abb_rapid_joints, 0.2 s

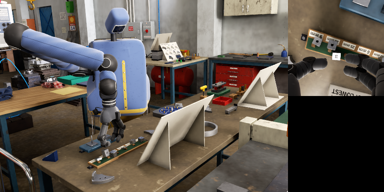R joints 115 20 -113 109 -70 17 28, 699 -2 938, 0 -1 -100, -86 50 -1, 36, tips 0 -30 159, 15 28 160, -15 28 160. Torso joints 608. Base. Camera 1875 112 1460, -97 3 -25, 4 100 -4
MoveAbsJ [114.9,19.6,-112.8,108.7,-69.8,17.3,27.8], vmax, fine, tool0;
g_MoveTo 35.9;
Set_thumb [0.0,-30.2,158.6];
Set_index [15.2,28.2,160.0];
Set_middle [-15.2,28.2,160.0];
Set_torso [607.5];
Set_base [0.0,0.0,0.0];

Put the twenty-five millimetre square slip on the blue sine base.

MoveAbsJ [114.0,19.5,-112.9,108.7,-69.4,16.3,28.3], vmax, fine, tool0;
g_MoveTo 32.9;
Set_thumb [0.0,-27.7,158.1];
Set_index [15.2,26.2,159.5];
Set_middle [-15.2,26.2,159.5];
